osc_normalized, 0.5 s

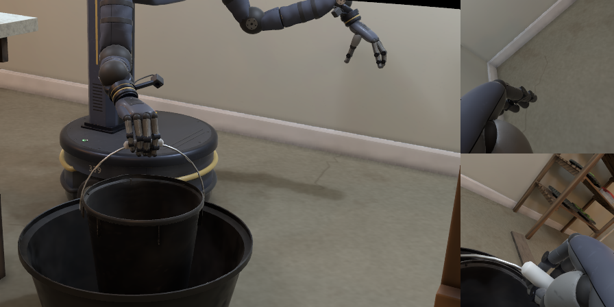R 457 -657 465, 33 -20 -92, 77 -50 39, 0, tips 15 45 122, 21 53 124, 4 43 119, -11 44 118, -28 52 108. L 635 407 513, 0 0 -100, -100 0 0, 96, tips 15 12 123, 21 -106 124, 4 -106 125, -13 -107 122, -28 -104 102. Camera 1278 -1957 1007, -41 85 -33, 89 45 5

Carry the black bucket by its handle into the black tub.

[-0.013, -0.048, -0.372, 0.008, -0.002, -0.164, 1.00, 0.000, 0.000, 0.000, 0.000, 0.000, 0.000, 0.000, 0.000, 0.000, 0.000, 0.000, 0.000, 0.000, 0.000, 0.000, 0.000, 0.000, 0.000, 0.000, 0.000, 0.000, -1.00, 0.000, 0.000, 0.000, 0.000, 0.000, 0.000, 0.000, 0.000, 0.000, 0.000, 0.000, 0.000, 0.000, 0.000, 0.000]
